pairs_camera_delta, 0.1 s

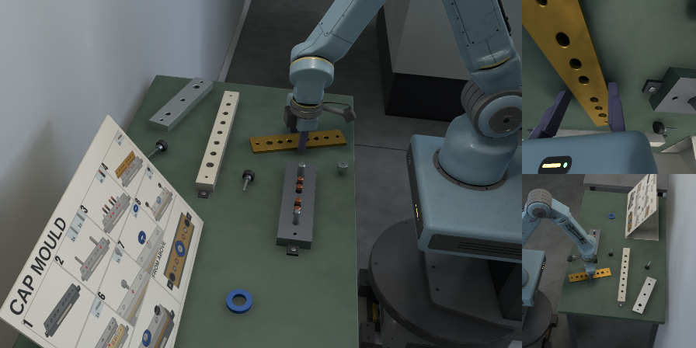R 89 -66 1151, -6 75 66, 20 66 -73, 59. Camera 724, 5 -75 -66

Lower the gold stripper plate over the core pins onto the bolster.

position x=-1 y=+2 z=+4 rotation rx=+0.0 ry=+0.1 rz=+0.0
